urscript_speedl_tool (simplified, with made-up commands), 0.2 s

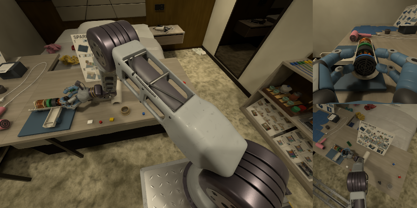R -510 482 428, -98 10 -18, -18 0 98, 38, tips 19 -27 131, 18 27 131, -18 31 132, -18 -31 132. Base. Camera 559, 0 78 63, 100 0 0

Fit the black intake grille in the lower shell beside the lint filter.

speedl(in_tool([-0.002, 0.001, 0.000, 0.00, 0.00, 0.00]), a=5)
rq_move(177)
set_thumb([0.000, 0.000, 0.000])
set_index([0.000, 0.000, 0.000])
set_middle([0.000, -0.005, -0.003])
set_ring([0.000, 0.012, -0.007])
set_base([0.000, 0.000, 0.00])
